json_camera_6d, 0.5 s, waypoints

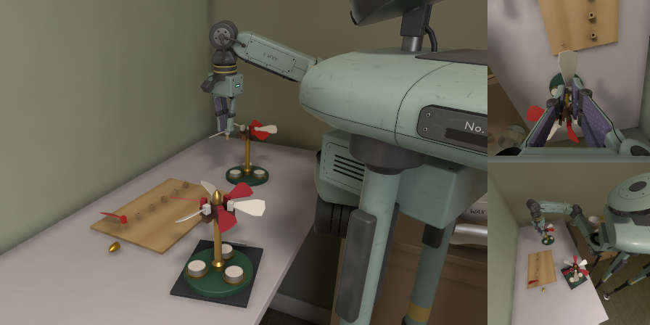R -48 -107 1049, 1 90 44, -77 -27 57, 10. Base. Camera 1362, 1 -92 -39
{"arm": {"position": [-0.048, -0.107, 1.049], "rotation": [-0.633, 0.344, -0.693, -0.774, -0.268, 0.574], "gripper": 0.010}, "base": [0.000, 0.000, 0.000]}

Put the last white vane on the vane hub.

{"arm": {"position": [0.000, -0.128, 1.085], "rotation": [-0.447, 0.404, -0.798, -0.894, -0.197, 0.402], "gripper": 0.006}, "base": [0.000, 0.000, 0.000]}
